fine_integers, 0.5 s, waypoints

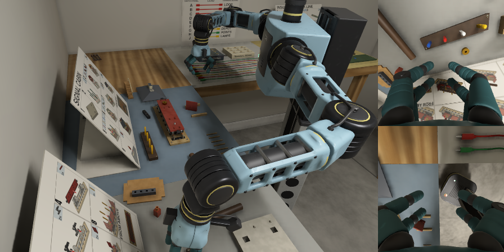R 364 -177 100, 0 0 -100, -89 -46 0, 57, tips 19 -37 119, 19 36 119, -19 36 119, -19 -36 119. L 320 683 82, 21 2 -98, -14 99 -1, 26, tips 18 21 131, 19 -21 131, -19 -21 131, -19 21 131. Base. Camera 282 959 588, 8 -81 -58, -99 -13 4
36365,-17671,10030,26841,-16324,47,5668,1858,-3667,11893,1857,3621,11911,-1857,3619,11916,-1857,-3622,11888,31971,68322,8204,-2086,29205,7,2588,1848,2111,13105,1857,-2097,13119,-1857,-2073,13111,-1857,2108,13131,0,0,0

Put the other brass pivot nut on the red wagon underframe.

36385,-17652,10024,26835,-16319,47,5660,1858,-3618,11878,1857,3672,11880,-1857,3661,11870,-1857,-3653,11870,31032,75797,3493,-9357,27583,1043,2577,1849,2097,13104,1857,-2103,13114,-1857,-1994,13107,-1857,2111,13127,18,1,1
